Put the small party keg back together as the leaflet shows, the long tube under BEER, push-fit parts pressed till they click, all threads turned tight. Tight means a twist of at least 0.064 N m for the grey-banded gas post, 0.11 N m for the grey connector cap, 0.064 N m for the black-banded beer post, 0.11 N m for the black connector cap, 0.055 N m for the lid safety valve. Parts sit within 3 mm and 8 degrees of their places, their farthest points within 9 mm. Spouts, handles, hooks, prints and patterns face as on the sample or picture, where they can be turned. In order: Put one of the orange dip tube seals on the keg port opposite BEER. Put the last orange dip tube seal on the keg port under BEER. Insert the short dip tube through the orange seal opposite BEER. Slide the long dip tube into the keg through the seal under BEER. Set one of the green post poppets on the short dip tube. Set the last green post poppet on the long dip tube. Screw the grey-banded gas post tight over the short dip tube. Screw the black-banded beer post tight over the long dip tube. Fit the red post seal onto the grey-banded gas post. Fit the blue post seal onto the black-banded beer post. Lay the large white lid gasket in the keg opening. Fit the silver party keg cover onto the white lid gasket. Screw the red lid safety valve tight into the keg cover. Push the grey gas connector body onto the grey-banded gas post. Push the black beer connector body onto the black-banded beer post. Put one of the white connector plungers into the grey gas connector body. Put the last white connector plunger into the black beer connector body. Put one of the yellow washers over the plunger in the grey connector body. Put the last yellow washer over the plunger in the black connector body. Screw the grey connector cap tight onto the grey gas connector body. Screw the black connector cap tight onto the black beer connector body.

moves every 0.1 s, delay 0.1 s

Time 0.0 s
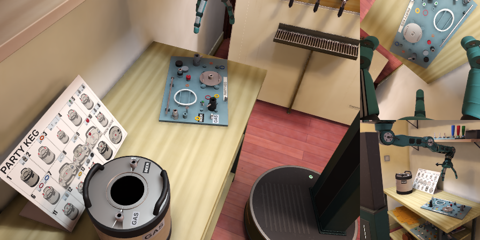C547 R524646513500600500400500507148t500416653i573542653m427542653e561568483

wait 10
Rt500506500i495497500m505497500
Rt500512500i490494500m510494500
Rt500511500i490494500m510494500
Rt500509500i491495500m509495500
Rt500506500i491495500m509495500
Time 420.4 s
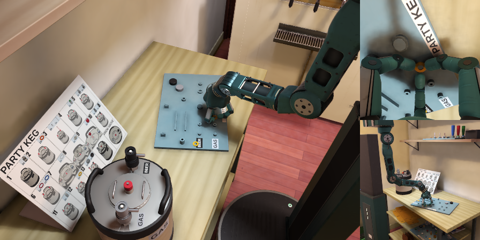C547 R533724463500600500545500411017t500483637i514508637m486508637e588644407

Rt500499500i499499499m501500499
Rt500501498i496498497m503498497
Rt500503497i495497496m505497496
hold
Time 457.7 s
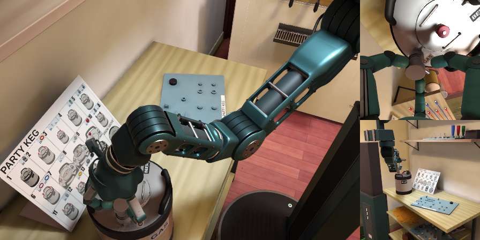C547 R469654332500600500598500519042t500471637i525514636m474515636e531633365

R497500485
R509500487
R516500498
R515500509
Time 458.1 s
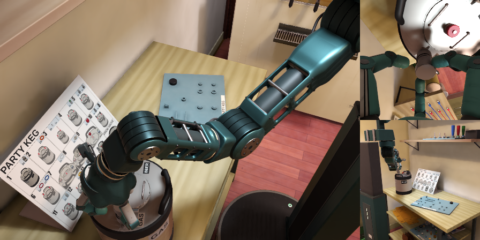C547 R469654328500600500598500519042t500472637i527516637m475514636e533633363

R502500515
R490501514
R485501502
R487499490
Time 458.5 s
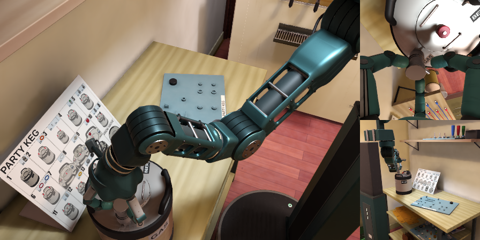C547 R469654332500600500598500519042t500471637i525514636m474515636e532633365

R497500485m503498500
R509500487
R516501498
R515500508
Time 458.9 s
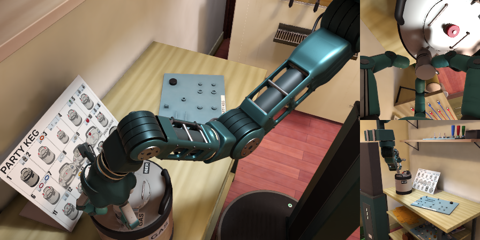C547 R469654328500600500598500519042t500472636i527515637m476514637e533633363

R502500515
R490501514
R485501503
R487500491
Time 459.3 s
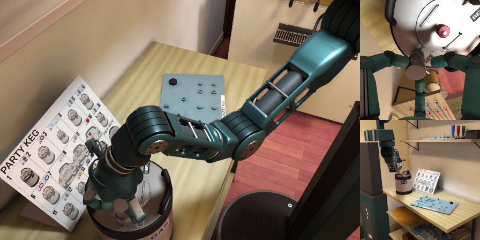C547 R469654332500600500598500519042t500471637i525514636m474515637e532633365

R497500485
R508500487m503498498
R515500498m501500499
R515500509
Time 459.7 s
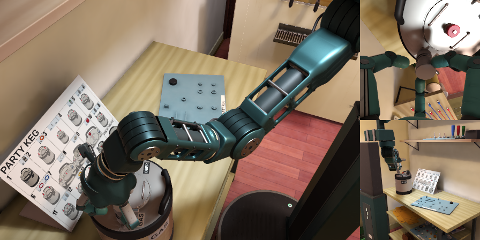C547 R469654328500600500598500519042t500472637i527515637m476514636e533633363

R503500515
R490501513
R485501502
R487499491
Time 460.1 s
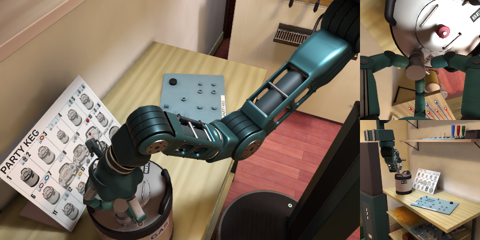C547 R469654332500600500598500519042t500471637i525514636m474515637e532633365

R496500492
R506500497m503498499
R508501501m501499500
R505499501
